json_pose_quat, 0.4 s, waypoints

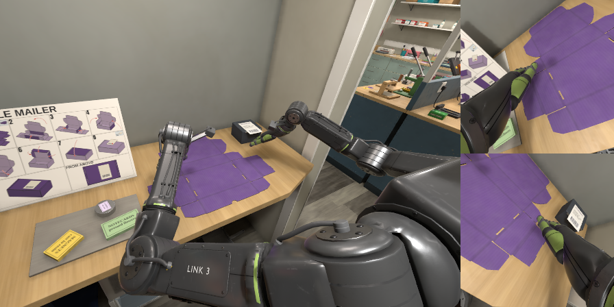R 590 -75 950, -20 -6 -98, 94 26 -21, 28, tips 56 104 74, 26 141 101, 5 153 102, -17 145 98, -40 121 88. L 549 293 953, -19 -12 -97, -96 -17 21, 28, tips 56 -104 75, 27 -141 101, 5 -153 102, -18 -145 97, -40 -120 89. Base. Camera 8 404 1454, 73 -37 -58, -39 -91 10
{"right": {"position": [0.590, -0.075, 0.950], "rotation": [0.063, -0.603, -0.791, 0.086], "gripper": 0.028, "thumb": [0.056, 0.104, 0.074], "index": [0.026, 0.141, 0.101], "middle": [0.005, 0.153, 0.102], "ring": [-0.017, 0.145, 0.098], "little": [-0.040, 0.121, 0.088]}, "left": {"position": [0.549, 0.293, 0.953], "rotation": [0.110, 0.763, -0.636, -0.034], "gripper": 0.028, "thumb": [0.056, -0.104, 0.075], "index": [0.027, -0.141, 0.101], "middle": [0.005, -0.153, 0.102], "ring": [-0.018, -0.145, 0.097], "little": [-0.040, -0.120, 0.089]}, "base": [0.000, 0.000, 0.000]}

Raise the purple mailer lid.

{"right": {"position": [0.622, -0.087, 0.900], "index": [0.026, 0.142, 0.098], "middle": [0.004, 0.154, 0.102], "little": [-0.040, 0.123, 0.084]}, "left": {"position": [0.576, 0.312, 0.903], "gripper": 0.029, "index": [0.026, -0.143, 0.097], "middle": [0.005, -0.154, 0.102], "ring": [-0.018, -0.146, 0.097], "little": [-0.040, -0.122, 0.086]}}
